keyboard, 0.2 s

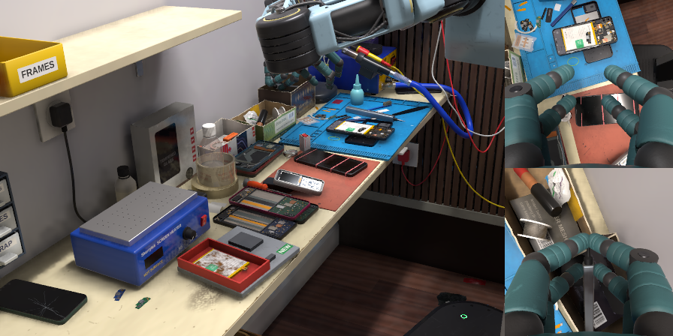R 32 535 1702, -48 87 -7, -55 -24 80, 0, tips 19 -5 130, 19 6 130, -19 11 131, -19 -12 131. L 144 450 1456, 41 82 40, 70 0 -71, 29, tips 19 23 131, 19 -22 131, -19 -22 131, -19 22 131. Base. Camera 645, -2 42 91, 100 5 0

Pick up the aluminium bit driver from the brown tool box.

R> d11 r12 s4 i4 q1 l4
